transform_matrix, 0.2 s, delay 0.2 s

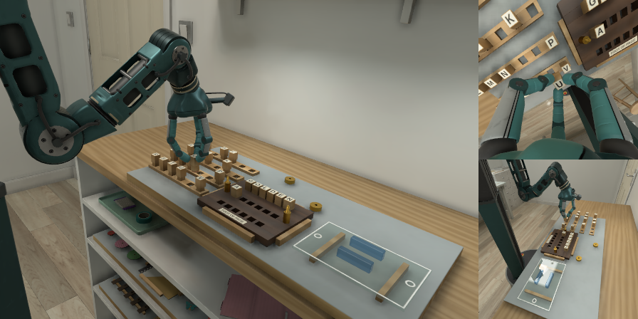R 323 -247 108, -10 -14 -99, -99 11 8, 18, tips 0 -17 152, 15 9 152, -16 9 152. Base. Camera -396 -437 402, 92 11 -37, 14 -99 6
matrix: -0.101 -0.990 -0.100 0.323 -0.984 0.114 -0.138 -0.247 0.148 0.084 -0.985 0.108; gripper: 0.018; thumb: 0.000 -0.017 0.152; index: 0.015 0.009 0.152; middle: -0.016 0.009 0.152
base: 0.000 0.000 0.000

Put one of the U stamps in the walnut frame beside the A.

matrix: -0.094 -0.992 -0.088 0.285 -0.988 0.104 -0.115 -0.330 0.124 0.076 -0.989 0.125; gripper: 0.003; thumb: 0.000 -0.010 0.149; index: 0.009 0.005 0.149; middle: -0.007 0.004 0.148
